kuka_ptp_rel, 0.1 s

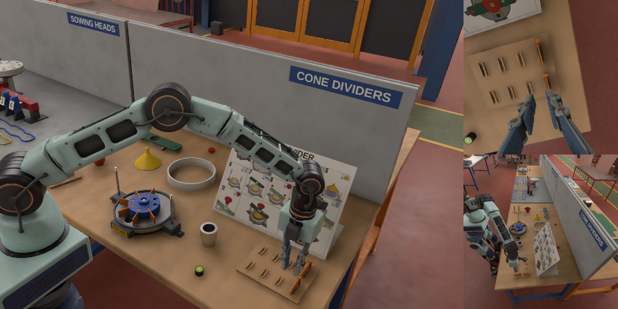R joints 43 57 -15 67 15 58 -60, 424 -491 951, 0 1 -100, 1 -100 -1, 23. Torso joints 449. Base. Camera -275 -724 1714, 72 46 -52, 56 -83 5

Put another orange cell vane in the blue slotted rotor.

PTP_REL {A1 0.34, A2 0.84, A3 0.11, A4 -0.64, A5 0.13, A6 -0.29, A7 -0.01}
